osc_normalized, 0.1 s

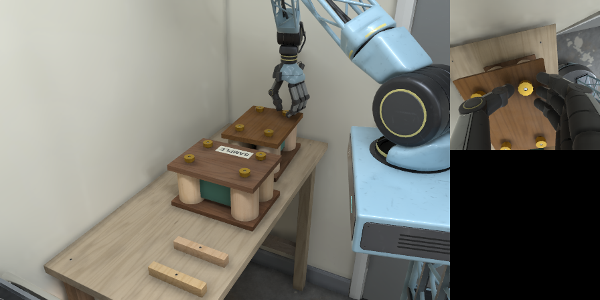R 374 -645 182, 0 0 -100, -87 49 0, 42, tips 0 -33 176, 30 30 178, 0 32 178, -30 31 178. Base. Camera 245 782 754, 23 -86 -47, -97 -24 -3

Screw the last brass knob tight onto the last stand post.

[0.000, -0.001, -0.012, 0.007, -0.001, 0.068, 0.49, 0.000, -0.024, 0.006, 0.000, 0.012, 0.006, 0.000, -0.016, 0.005, 0.000, 0.006, 0.000, 0.000, 0.000, 0.000]
